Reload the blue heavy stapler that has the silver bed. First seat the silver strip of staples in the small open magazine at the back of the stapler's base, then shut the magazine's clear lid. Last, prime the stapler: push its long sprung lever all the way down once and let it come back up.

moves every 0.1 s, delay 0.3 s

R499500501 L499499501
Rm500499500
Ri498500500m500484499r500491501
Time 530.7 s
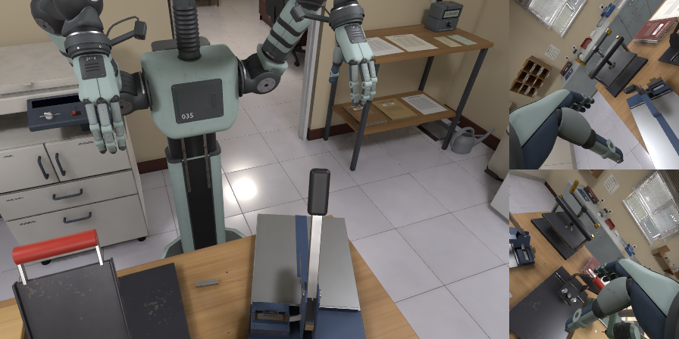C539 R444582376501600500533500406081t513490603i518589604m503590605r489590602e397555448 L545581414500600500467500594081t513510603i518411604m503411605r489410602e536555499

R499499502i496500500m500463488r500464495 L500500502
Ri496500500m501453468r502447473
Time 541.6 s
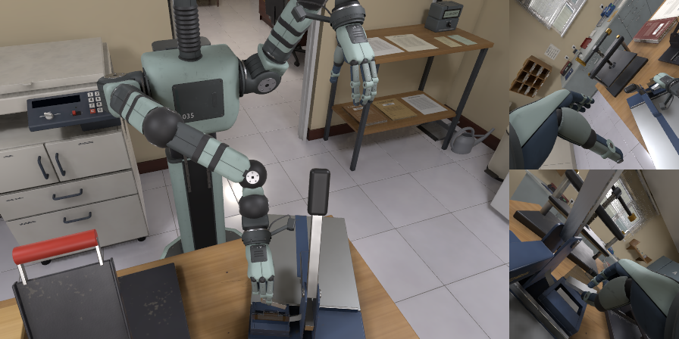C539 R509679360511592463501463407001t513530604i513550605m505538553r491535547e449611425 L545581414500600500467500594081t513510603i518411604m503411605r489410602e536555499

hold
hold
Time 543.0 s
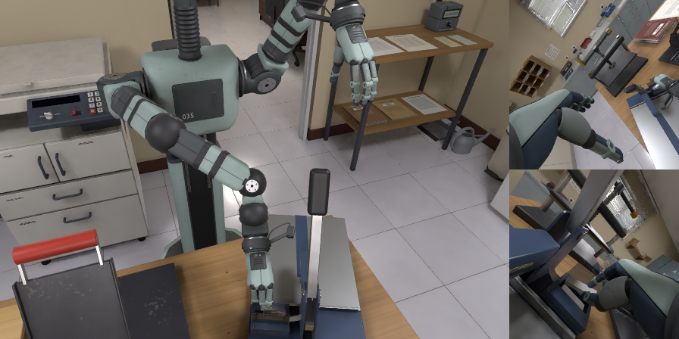C539 R508684359511592463500463407001t513530604i513550605m505538553r491535547e450615425 L545581414500600500467500594081t513510603i518411604m503411605r489410602e536555499

R499505501
R499504501
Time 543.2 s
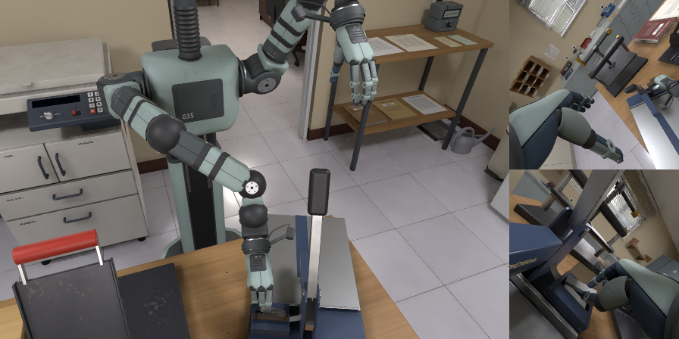C539 R508685359511592463500463407001t513530604i513550605m505538553r491535547e450615425 L545581414500600500467500594081t513510603i518411604m503411605r489410602e536555499

R498504501
R498505501t503518493r500501499
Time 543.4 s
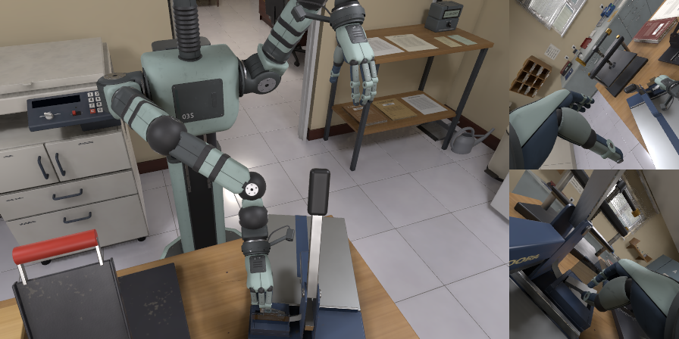C539 R508687359511592463500463407001t513530604i513550605m505538553r491535547e450616425 L545581414500600500467500594081t513510603i518411604m503411605r489410602e536555499

R498506501
R498499501
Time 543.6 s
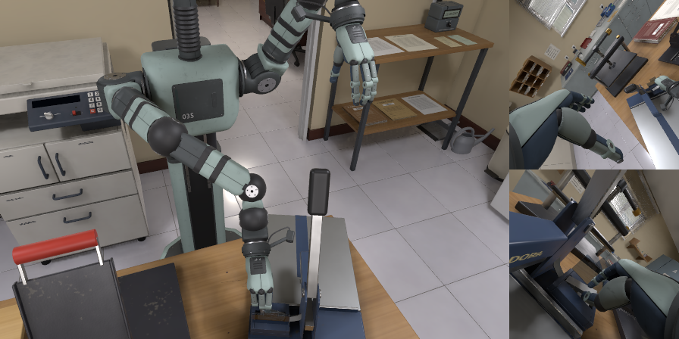C539 R508688359511592463500463407001t513530604i513550605m505538553r491535547e450617425 L545581414500600500467500594081t513510603i518411604m503411605r489410602e536555499

hold
hold
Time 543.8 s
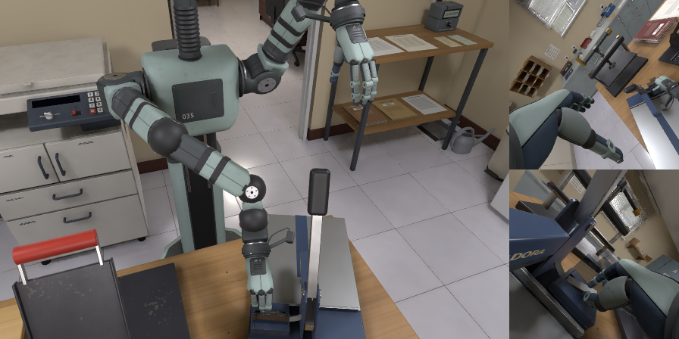C539 R508688359512592462500462407000t513531604i513550605m505538553r491536547e451618425 L545581415500600500467500594081t513510603i518411604m503411605r489410602e536555499

hold
hold
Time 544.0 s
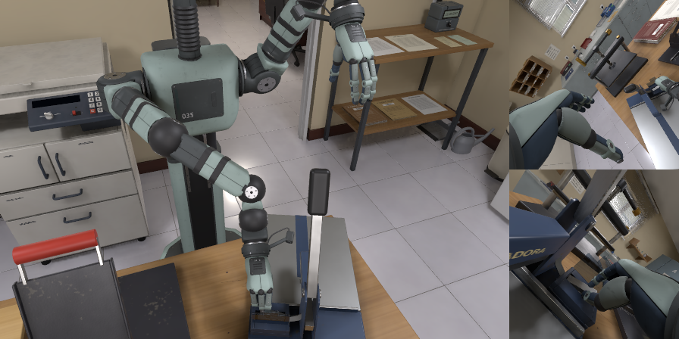C539 R508688359511592463500463407000t514531604i513551605m505538553r491536546e450617425 L545581414500600500467500594081t513510603i518411604m503411605r489410602e536555499

hold
Rt501508497i501490497
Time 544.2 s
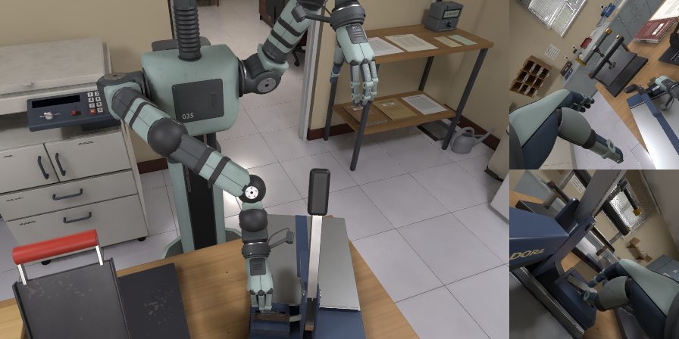C539 R508688359511592463500463407000t514531604i513551605m505538553r491536546e450617425 L545581414499600500467500594081t513510603i518411604m503411605r489410602e536555499

Rt500501500i500500501
Rt500499500i500501500
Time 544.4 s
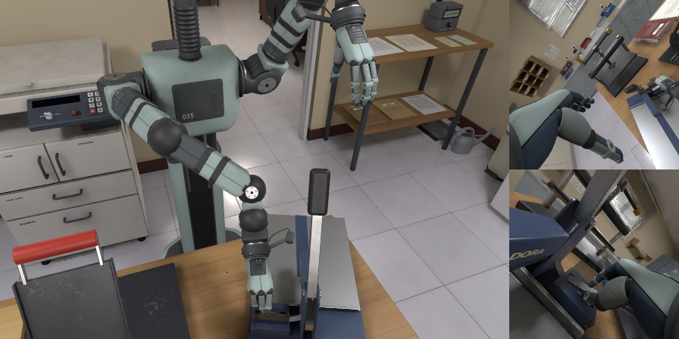C539 R508688359511592463500463407000t514531604i513551605m505538553r491536546e450617425 L545581414500600500467500594081t513510603i518411604m503411605r489410602e536555499

hold
Rt500499500i500500499
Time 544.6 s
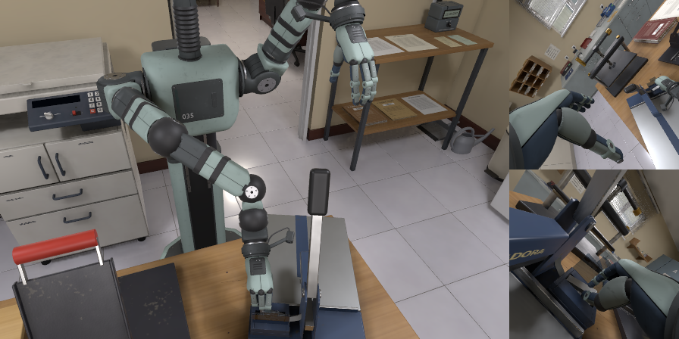C539 R508688359511592463500463407002t513530604i513552606m505538553r491536546e450617425 L545581414500600500467500594081t513510603i518411604m503411605r489410602e536555499

Rt500498500
Rt500496500i500503500
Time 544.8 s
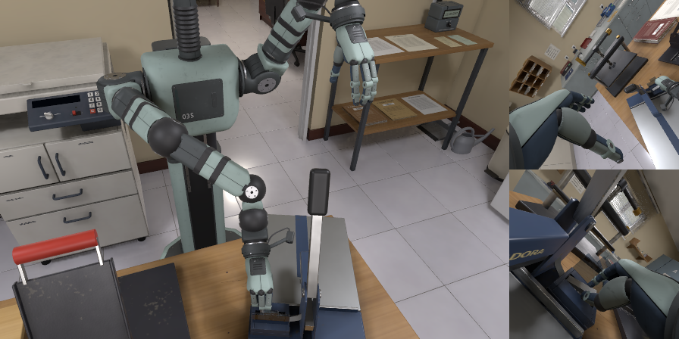C539 R508688359511592463500463407003t513530604i513553606m505538553r491536546e450617425 L545581414500600500467500594081t513510603i518411604m503411605r489410602e536555499

Rt500495500
hold
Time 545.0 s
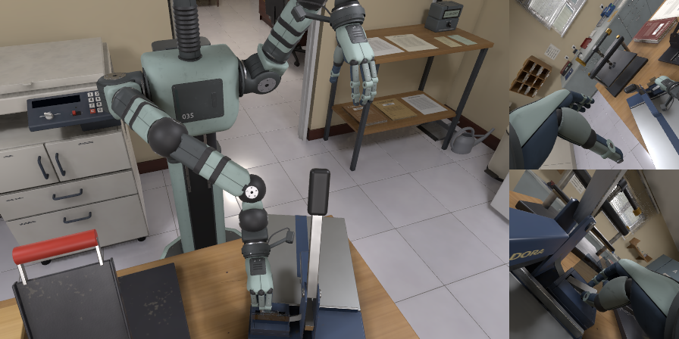C539 R508688359511592463500463407003t513530604i513553605m505537553r491536546e450617425 L545581414500600500467500594081t513510603i518411604m503411605r489410602e536555499

Ri500500499
Rt500496501
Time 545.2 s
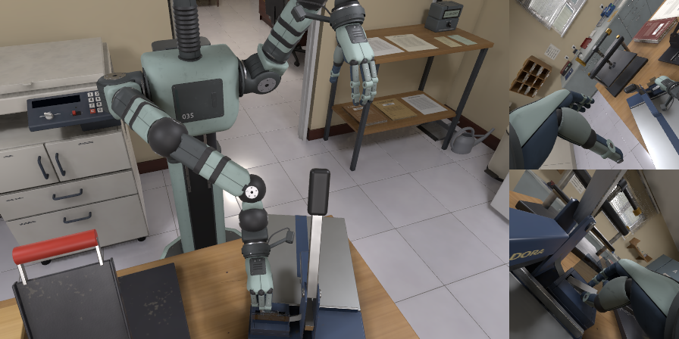C539 R508688359511592463500463407005t513529603i513555605m505537553r491536546e450617425 L545581414500600500467500594081t513510603i518411604m503411605r489410602e536555499

hold
hold
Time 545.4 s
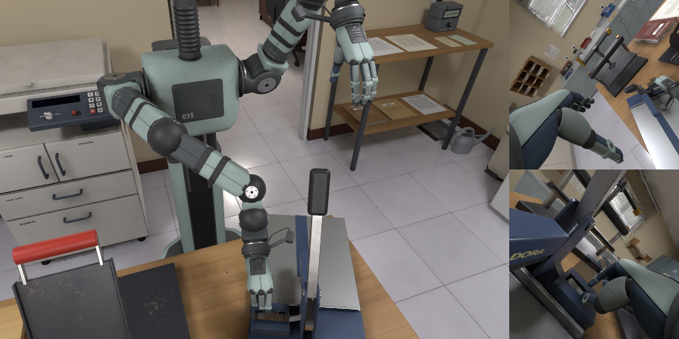C539 R508688359511592463500463407007t514527603i513554604m505537553r491536546e450617425 L545581414500600500467500594081t513510603i518411604m503411605r489410602e536555499

Rt499496501i500503501m500499510r500497509
Rt499501500i500498500m500499509
Rt500506499i501493499m500500505r500499505
Rt500509498i501490497m500500498r500501498
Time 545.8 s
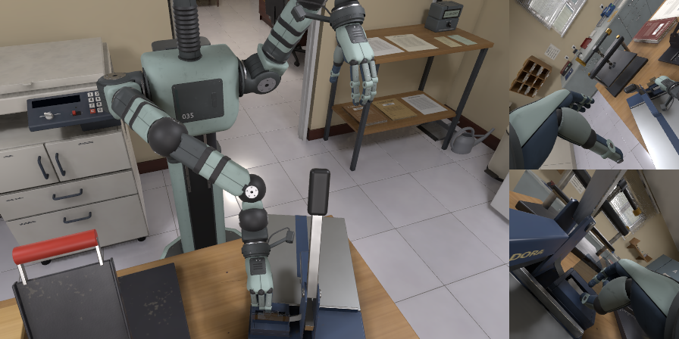C539 R508688359511592463500463407007t514527603i513554604m505537553r491536547e450617425 L545581414500600500467500594081t513510603i518411604m503411605r489410602e536555499

R499494501t499492502i499504501m500500502r500500501
R499485503500501500500t499490502m500500502
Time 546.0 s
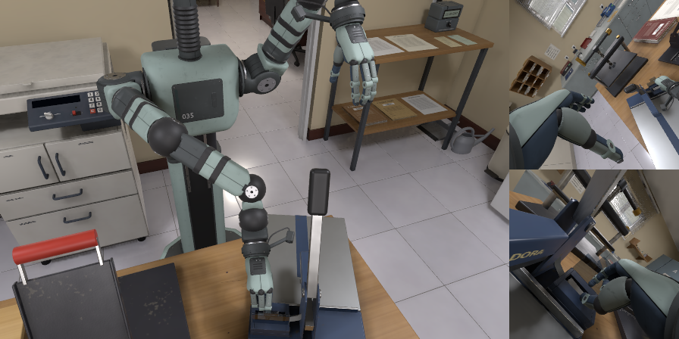C539 R508688359511592463500463407004t513528603i513553604m505536561r491533554e450617425 L545581414500600500467500594081t513510603i518411604m503411605r489410602e536555499

R499478504501502498500
R500476503504503496500m500500501
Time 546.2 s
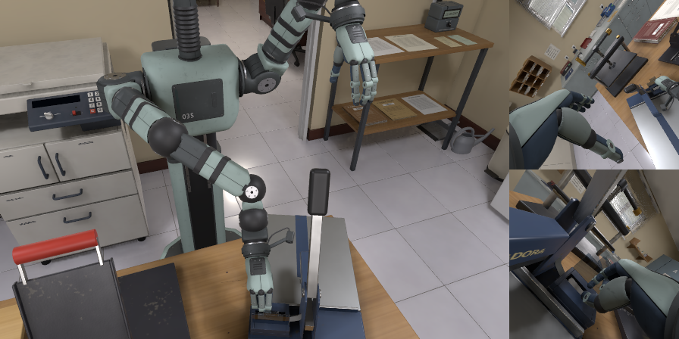C539 R508688359511592463500463407000t513532602i514548603m505536559r491534552e450617425 L545581414500600500467500594081t513510603i518411604m503411605r489410602e536555499

R500478501506503495500m500500501
R500481499507504494500
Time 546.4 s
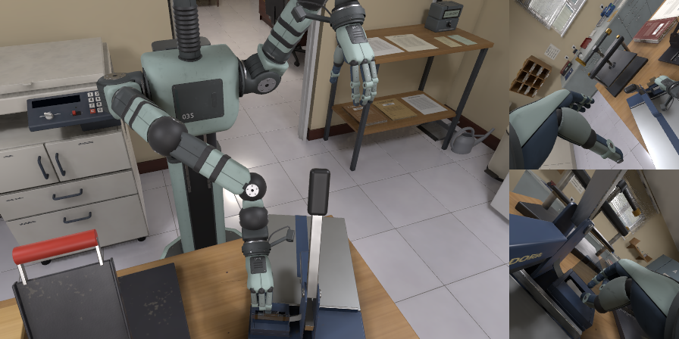C539 R509685360511592463499463407010t512524604i513555605m505536562r491533555e450614425 L545581414500600500467500594081t513510603i518411604m503411605r489410602e536555499

R501483498507504494500
R502484497507504494500
